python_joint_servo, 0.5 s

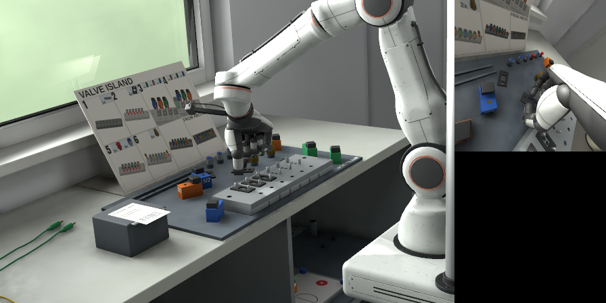R joints -10 10 114 -64 64 85, 597 -34 29, 1 -1 -100, 43 -90 2, 9, tips 25 44 154, 25 88 156, 9 62 91, -14 58 81, -31 59 73. Torso joints 403. Base. Camera -564 1422 656, 61 -74 -29, -78 -62 -8
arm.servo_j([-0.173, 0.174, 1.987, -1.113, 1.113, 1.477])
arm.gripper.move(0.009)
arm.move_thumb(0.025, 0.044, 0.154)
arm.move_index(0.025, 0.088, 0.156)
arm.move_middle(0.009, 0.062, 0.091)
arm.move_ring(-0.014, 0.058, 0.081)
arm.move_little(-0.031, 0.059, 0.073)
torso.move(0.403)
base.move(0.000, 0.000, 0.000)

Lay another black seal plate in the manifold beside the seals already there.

arm.servo_j([-0.059, -0.061, 2.148, -0.875, 0.720, 0.949])
arm.gripper.move(0.000)
arm.move_thumb(0.025, 0.049, 0.152)
arm.move_index(0.026, 0.082, 0.154)
arm.move_middle(0.009, 0.063, 0.089)
arm.move_ring(-0.015, 0.061, 0.079)
arm.move_little(-0.030, 0.059, 0.073)
